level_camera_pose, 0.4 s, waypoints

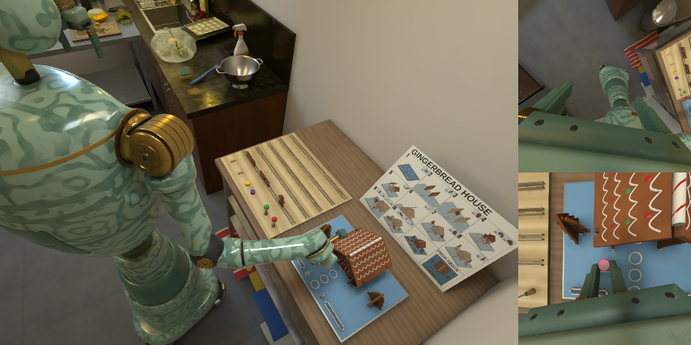R 239 867 363, 31 91 27, 66 1 -75, 19. L -533 422 827, 0 100 0, 96 0 -29, 110. Base. Camera 942, 3 77 64, 100 -3 0
R560717341531591527566501425019 L367605457500600500596500471110 B500500500

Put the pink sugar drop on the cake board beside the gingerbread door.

R570722329537591519548500412017
